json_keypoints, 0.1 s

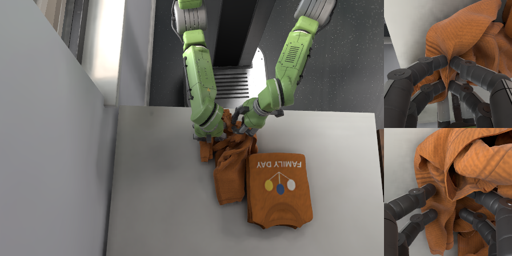R 428 -139 25, -1 9 -100, 5 99 9, 28, tips 18 -22 147, 18 22 147, -18 22 147, -18 -22 147. L 420 -44 85, 11 -32 -94, 99 -1 13, 0, tips 17 9 146, 18 -7 146, -18 -9 147, -18 6 147. Base. Camera 705 -216 1203, -25 1 -97, 5 100 0
{"right": {"points": [429.1, -149.6, 144.2, 427.3, -162.5, 22.5, 429.7, -115.0, 26.8], "thumb": [18.4, -21.6, 146.6], "index": [18.4, 22.2, 146.5], "middle": [-18.4, 22.1, 146.7], "ring": [-18.4, -22.2, 146.5]}, "left": {"points": [406.6, -5.6, 197.6, 430.5, -44.1, 86.1, 410.3, -43.8, 83.5], "thumb": [17.4, 8.9, 146.3], "index": [18.4, -7.4, 146.5], "middle": [-18.4, -8.8, 147.4], "ring": [-18.4, 6.5, 147.3]}, "base": [0.0, 0.0, 0.000]}

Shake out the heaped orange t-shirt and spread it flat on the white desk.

{"right": {"points": [427.9, -149.5, 142.9, 426.1, -161.6, 21.3, 428.5, -115.6, 25.5], "thumb": [18.4, -19.6, 146.6], "index": [18.4, 21.7, 146.0], "middle": [-18.4, 20.1, 146.7], "ring": [-18.4, -20.2, 146.5]}, "left": {"points": [406.7, -5.6, 197.7, 430.5, -44.2, 86.1, 410.6, -43.9, 83.6], "thumb": [18.5, -14.3, 132.9], "index": [18.4, 26.6, 124.9], "middle": [-18.4, 26.7, 124.0], "ring": [-18.4, -29.0, 123.6]}}
